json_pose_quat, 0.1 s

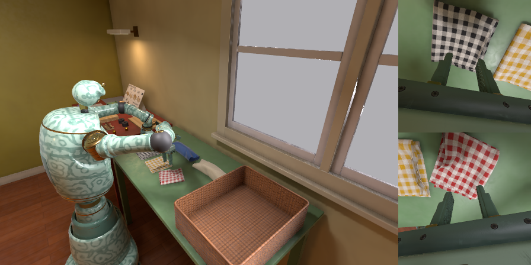R 426 -241 122, 2 -3 -100, 18 -98 3, 41. L 449 87 101, 1 21 -98, -3 -98 -21, 42. Base. Camera -77 -1208 819, 55 72 -43, 79 -61 0
{"right": {"position": [0.426, -0.241, 0.122], "rotation": [0.016, 0.996, 0.091, 0.010], "gripper": 0.041}, "left": {"position": [0.449, 0.087, 0.101], "rotation": [0.107, -0.994, 0.016, -0.001], "gripper": 0.042}, "base": [0.000, 0.000, 0.000]}

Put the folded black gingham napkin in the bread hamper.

{"right": {"position": [0.429, -0.198, 0.116], "rotation": [0.016, 0.997, 0.071, 0.008]}, "left": {"position": [0.449, 0.103, 0.099], "rotation": [0.086, -0.996, 0.016, -0.001]}}
